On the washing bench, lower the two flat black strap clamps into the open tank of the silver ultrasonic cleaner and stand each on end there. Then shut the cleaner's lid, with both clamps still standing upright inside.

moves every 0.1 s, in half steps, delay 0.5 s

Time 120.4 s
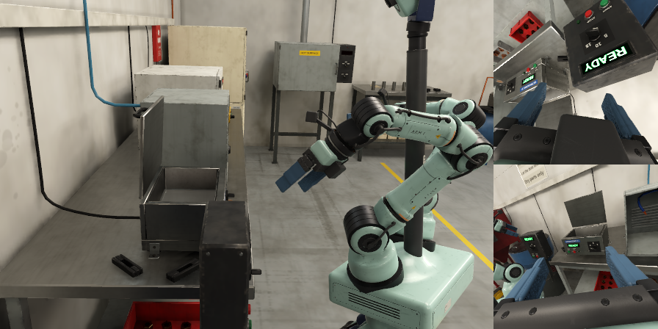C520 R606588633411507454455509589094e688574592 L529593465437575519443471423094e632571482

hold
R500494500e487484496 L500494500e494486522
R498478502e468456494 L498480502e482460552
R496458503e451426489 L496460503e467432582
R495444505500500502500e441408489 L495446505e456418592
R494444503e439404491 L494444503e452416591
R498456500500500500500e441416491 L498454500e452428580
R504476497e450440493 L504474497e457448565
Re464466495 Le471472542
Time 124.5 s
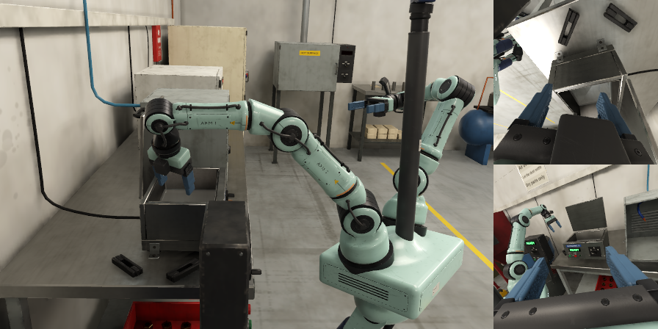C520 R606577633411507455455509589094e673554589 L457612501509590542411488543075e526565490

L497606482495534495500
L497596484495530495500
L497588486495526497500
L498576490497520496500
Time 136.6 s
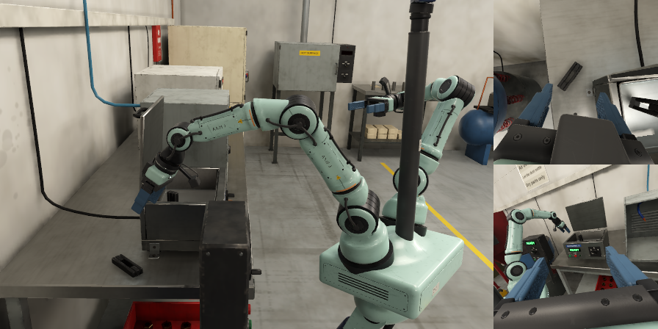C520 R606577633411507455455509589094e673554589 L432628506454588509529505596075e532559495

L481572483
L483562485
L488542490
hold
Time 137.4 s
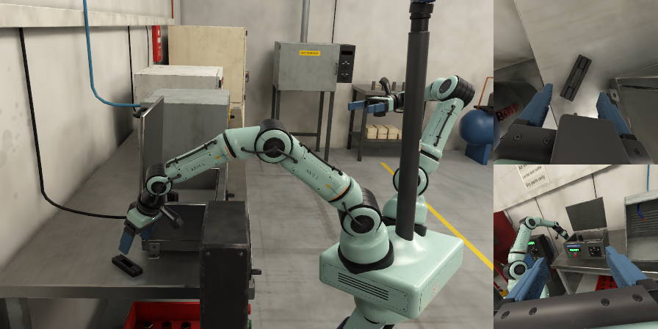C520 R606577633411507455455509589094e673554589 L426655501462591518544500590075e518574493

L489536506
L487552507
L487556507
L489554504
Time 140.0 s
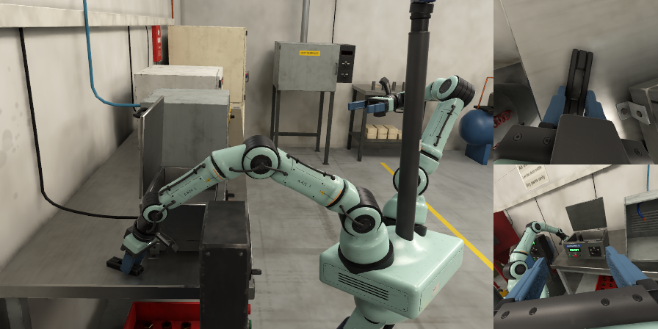C520 R606577633411507455455509589094e673554589 L422672501461590518543500590034e511584493

L559514509500482500500
L540524507500488500500
L525532503500492500522
L513526502
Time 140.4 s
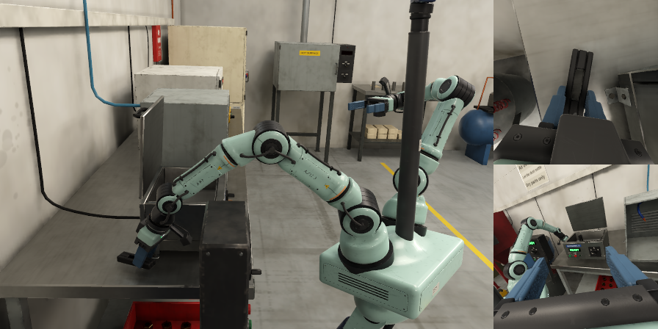C520 R606577633411507455455509589094e673554589 L432668503460591514534500594034e518573495

hold
hold
L502504500500500502500
L504498499503500506500
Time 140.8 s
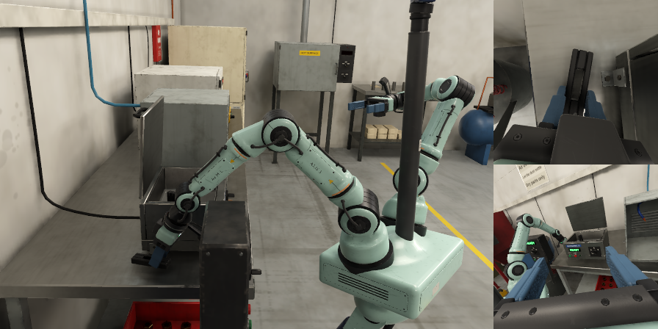C520 R606577633411507455455509589094e673554589 L442669504459591509523500597034e523567497

L508496498504500511500
L510494498505500515500
L512498498503500518500
L509502496503500518500
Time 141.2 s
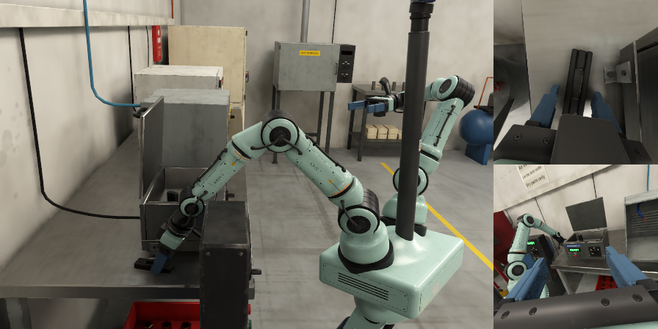C520 R606577633411507455455509589094e673554589 L443672504459591509522500598056e522568497

L507506497503500516500
hold
L502502500
hold
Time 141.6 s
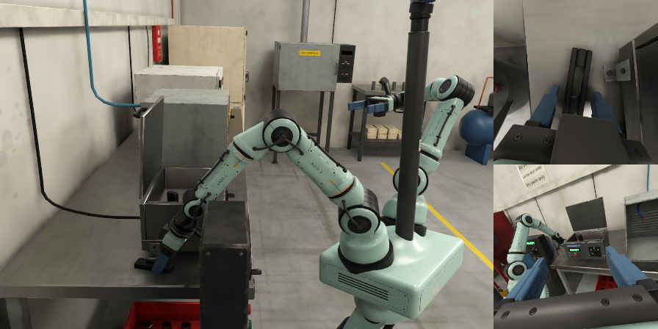C520 R606577633411507455455509589094e673554589 L444672504456589510522500598056e523567495

L500500502500500500460
L500500500500500500460
L500500500500500500460
L500500500500500500467
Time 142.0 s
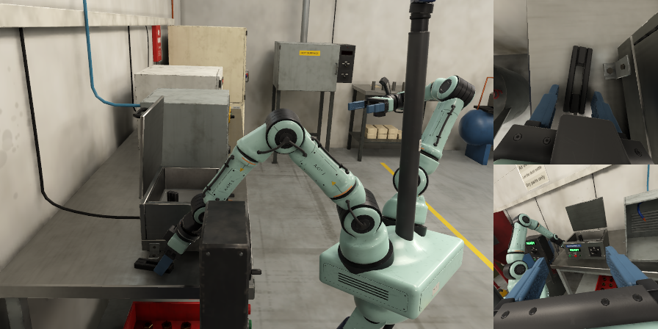C520 R606577633411507455455509589094e673554589 L445672504448584512522500598056e525566490

hold
hold
L502468502502498498500
L505436503505494495500
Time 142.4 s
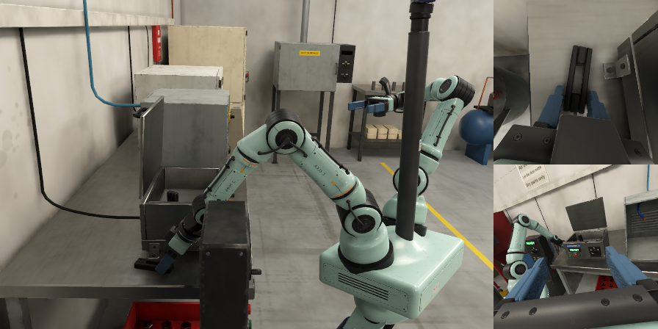C520 R606577633411507455455509589094e673554589 L445672504447584512522500598034e525566490

L509400506512486488500
L514382508519476480500
L522378510523470473500
L524380510527466470500
L525386512529466470500
L525390512529466470500
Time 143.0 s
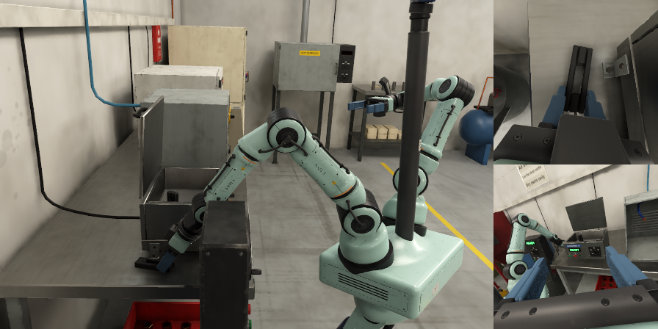C520 R605577633411507455455509589094e673554589 L446670504448585512521499598034e527565491

L523394514529466468500
L523398516527466468500
L522402518527466468500
L521406524527466468500
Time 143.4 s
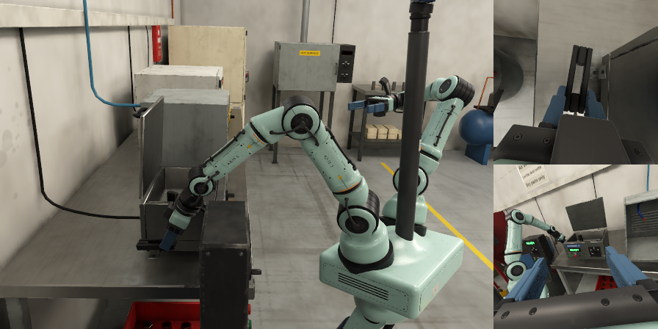C520 R606577633411507455455509589094e673554589 L448652505457589515507487599034e535558494

L521410533529466470500
L518414541529466468500
L518420552529466468500
L516426560529466468500
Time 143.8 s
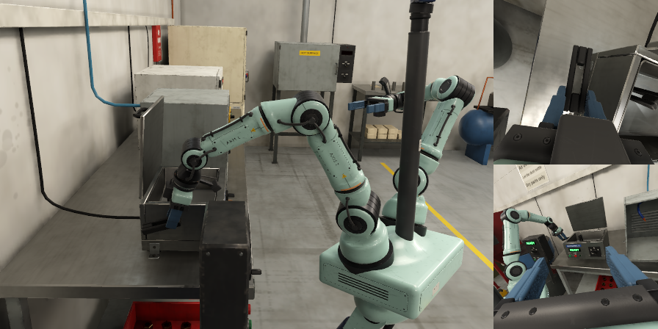C520 R606577633411507455455509589094e673554589 L451638507468592521488474596034e540555492

L515436570527466470500
L515444577527466470500
L512454583529466468500
L511460588529466468500
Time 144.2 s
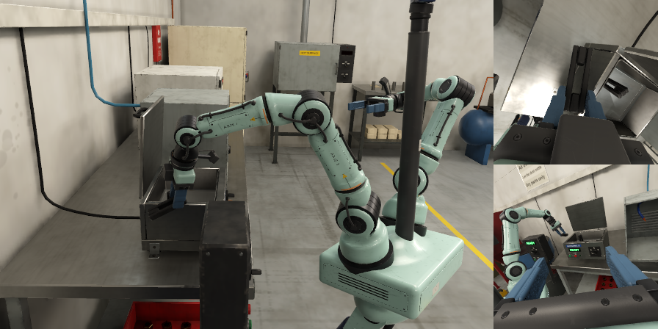C520 R606577633411507455455509589094e673554589 L455623511481593531464464586034e540555492

L507470592529466468500
L508476594529466468500
L506480597529466468500
L507482599529466468500
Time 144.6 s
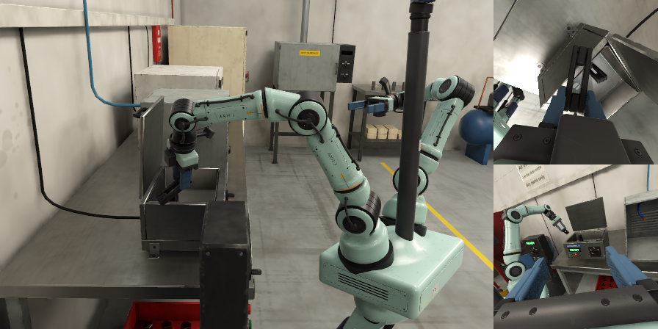C520 R606577633411507455455509589094e673554589 L457612521490591541443461572034e538556494

L505486599527466468500
L503486601527466468500
L503488603527466468500
L502494606529466468500
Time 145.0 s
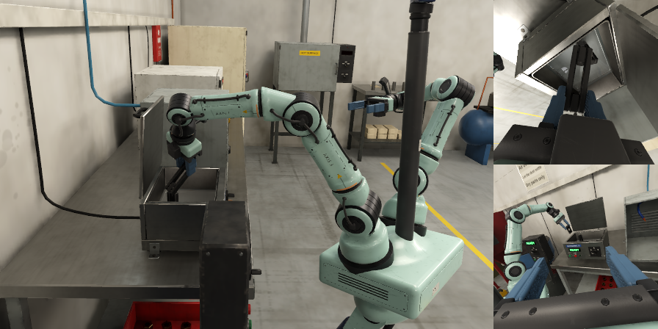C520 R606577633411507455455509589094e673554589 L459607535497585553424463554034e535557497

L501504604529466470500
L501516602527468470500
L502532593525470471500
L500546584523472473500
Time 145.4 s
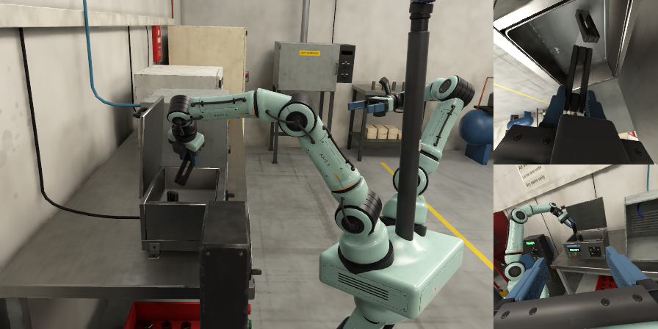C520 R606577633411507455455509589094e673554589 L459605550500576565411471534034e534558500

L499558569522474475500
L499566557518476478500
L498572545513484485500
L499574535
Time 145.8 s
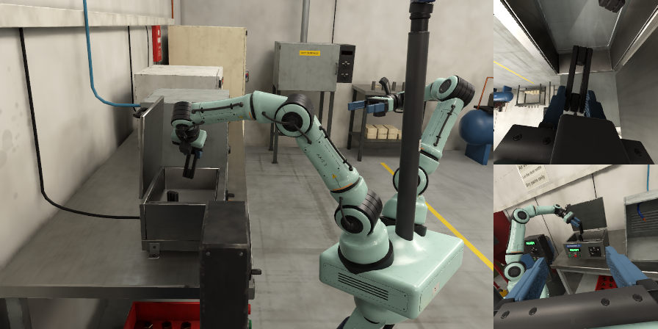C520 R606577633411507455455509589094e673554589 L460606566499566575402483514034e532559503

L499570529
L498562523
L499542515
hold
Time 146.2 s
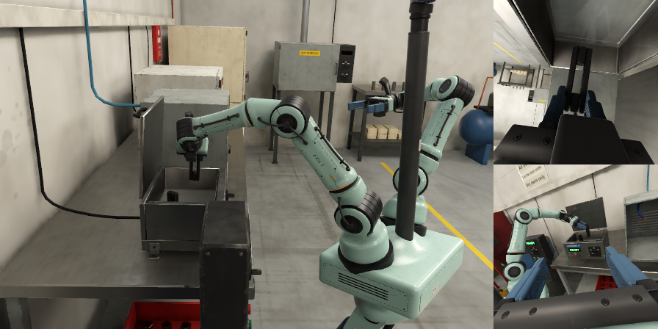C520 R606577633411507455455509589094e673554589 L460614578497557582400496498034e530561506

L500508502
hold
hold
hold
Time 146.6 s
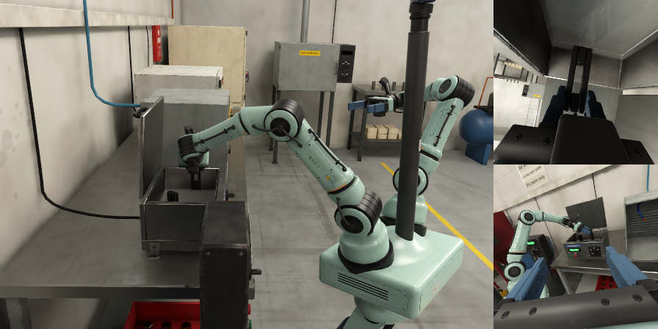C520 R606577633411507455455509589094e673554589 L459625584495555584400500495034e526564509

L500516500
L500534500
L502550500
L502552500
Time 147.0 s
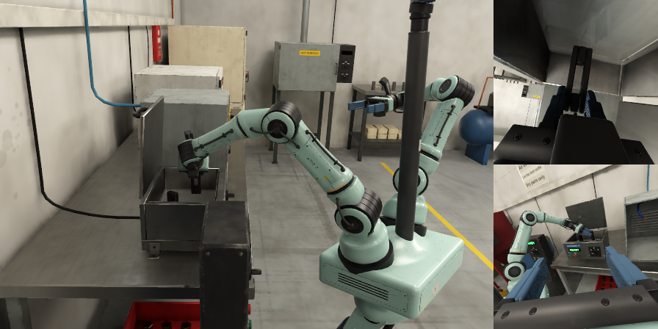C520 R606577633411507455455509589094e673554589 L459628585495555584400500494034e525565509

L502548500
L500540498
L500532500
L500526500500498500526
L500516500
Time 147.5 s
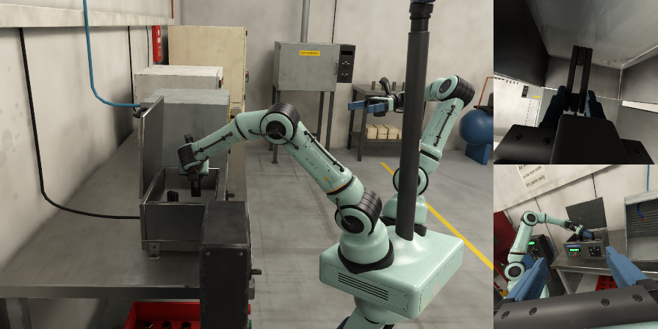C520 R606577633411507455455509589094e673554589 L459631585495555584400500494034e524566510

hold
hold
L500504500
hold
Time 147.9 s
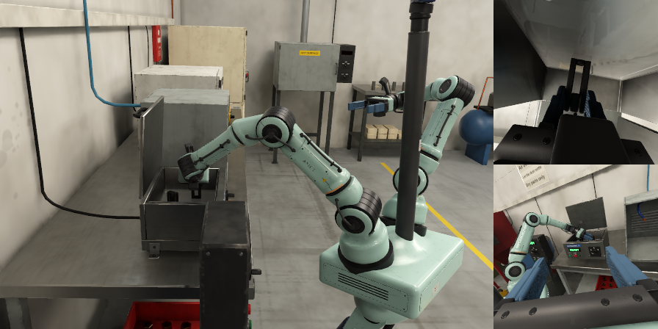C520 R606577633411507455455509589094e673554589 L459639585495555584400500495034e521569511

hold
hold
hold
hold
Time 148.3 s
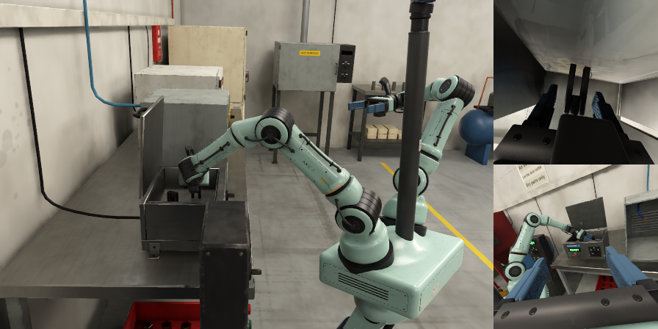C520 R606577633411507455455509589094e673554589 L459641585495555584400500494060e521569511

L501470484
L502440467498500500504
L500408447489496508500
L498394437479492516506
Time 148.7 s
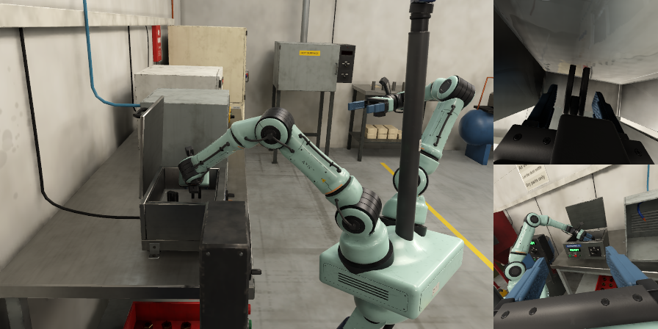C520 R606577633411507455455509589094e673554589 L459641585495555584400500494060e521569511

L495392432470486524500
L491398430463484529506
L487406431461482532500
L485412432459482532505
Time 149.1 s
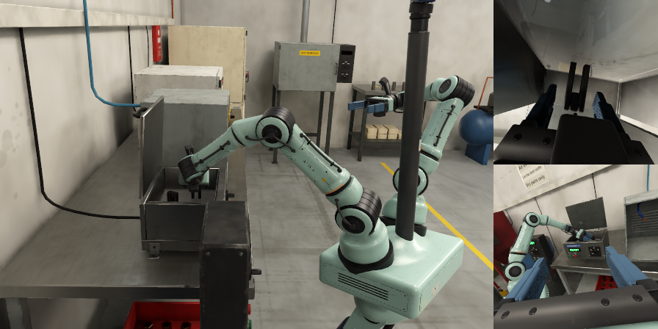C520 R606577633411507455455509589094e673554589 L459638583495555584400500494064e522568510

L483416432462482534500
L483418432460482534506
L483418432460482534500
L483418432459482532505
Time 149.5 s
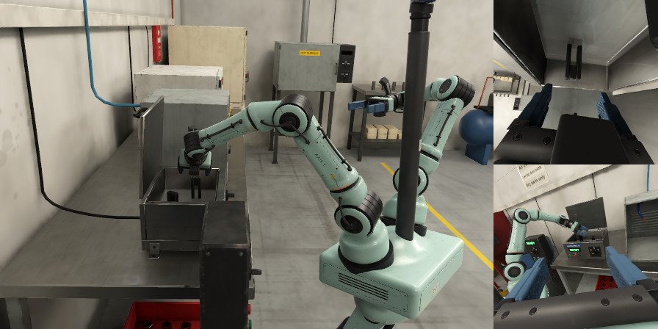C520 R606577633411507455455509589094e673554589 L459622573484564575401488489076e533558504

L483418432459482532500
L483418432460480534500
L483416432462480534500
L481416434462482534500
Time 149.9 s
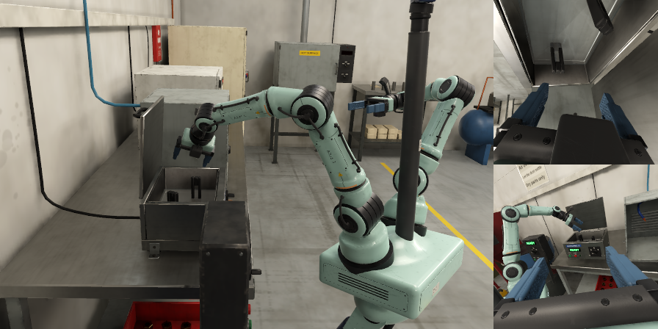C520 R606577633411507455455509589094e673554589 L457609563466574558406469485087e543552498

L479418435463482529500
L478422439464484527500
L475426444468484526500
L470430449472486524500
